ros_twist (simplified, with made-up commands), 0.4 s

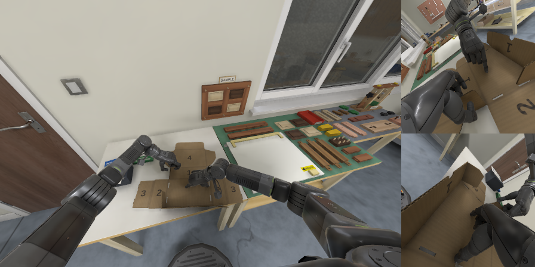R 413 -44 13, 16 -1 -99, 12 99 1, 70, tips 12 -12 123, 13 103 124, 6 44 73, -10 41 65, -21 39 58. L 510 84 49, -15 -9 -99, 11 99 -10, 20, tips 17 -22 106, 17 -71 107, 6 -43 73, -10 -41 66, -22 -39 59. Base. Camera 72 -12 708, 73 -11 -67, -15 -99 0

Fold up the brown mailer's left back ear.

right_twist: {linear: {x: 0.000, y: 0.000, z: 0.000}, angular: {x: 0.00, y: 0.00, z: 0.00}}
right_gripper: {position: 0.067}
right_thumb: {thumb_x: 0.000, thumb_y: 0.000, thumb_z: 0.000}
right_index: {index_x: 0.000, index_y: 0.000, index_z: 0.000}
right_middle: {middle_x: 0.000, middle_y: 0.000, middle_z: 0.000}
right_ring: {ring_x: 0.000, ring_y: 0.000, ring_z: 0.000}
right_little: {little_x: 0.000, little_y: 0.000, little_z: 0.000}
left_twist: {linear: {x: 0.023, y: 0.044, z: 0.084}, angular: {x: 0.26, y: 0.23, z: -0.01}}
left_gripper: {position: 0.020}
left_thumb: {thumb_x: 0.000, thumb_y: 0.000, thumb_z: 0.000}
left_index: {index_x: 0.000, index_y: 0.000, index_z: 0.000}
left_middle: {middle_x: 0.000, middle_y: 0.000, middle_z: 0.000}
left_ring: {ring_x: 0.000, ring_y: 0.000, ring_z: 0.000}
left_little: {little_x: 0.000, little_y: 0.000, little_z: 0.000}
cmd_vel: {linear: {x: 0.000, y: 0.000}, angular: {z: 0.000}}
